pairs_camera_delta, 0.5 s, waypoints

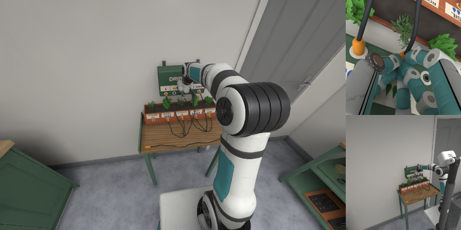R 70 -159 815, -7 26 96, -93 -36 3, 2, tips 0 -16 149, 18 -8 148, 5 -4 147, -3 4 150, -15 -5 143. Base. Camera 732, 0 -73 -68

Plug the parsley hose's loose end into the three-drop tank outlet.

position x=-2 y=-6 z=+11 rotation rx=+1.1 ry=-0.3 rz=+0.0 grip=-2 thumb thumb_x=+0 thumb_y=+11 thumb_z=-5 index index_x=-12 index_y=+6 index_z=-6 middle middle_x=-9 middle_y=-1 middle_z=-3 ring ring_x=+7 ring_y=-9 ring_z=-5 little little_x=+0 little_y=+0 little_z=+0 | base forward=+1 left=+0 turn_left=+0.0
